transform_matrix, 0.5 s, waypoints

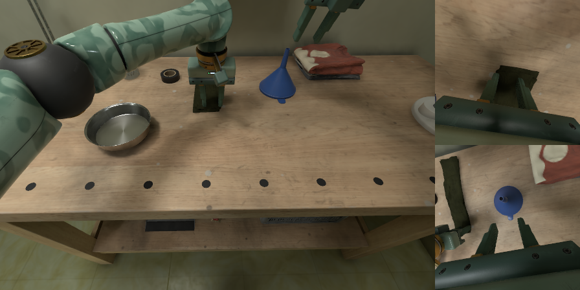R 678 -208 1062, 27 11 -96, 10 -99 -9, 40. L 646 15 899, 7 1 -100, -1 100 1, 34. Base. Head 0 50. Camera 203 0 1235, 64 0 -77, 0 -100 0
right matrix: 0.957 0.096 0.275 0.678 0.068 -0.992 0.109 -0.208 0.283 -0.085 -0.955 1.062; gripper: 0.040
left matrix: -0.997 -0.014 0.070 0.646 -0.014 1.000 0.009 0.015 -0.070 0.008 -0.997 0.899; gripper: 0.034
base: 0.000 0.000 0.000
head: 0.001 0.873

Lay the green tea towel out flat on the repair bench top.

left matrix: -0.997 -0.014 0.071 0.646 -0.014 1.000 0.008 0.017 -0.071 0.007 -0.997 0.899; gripper: 0.024
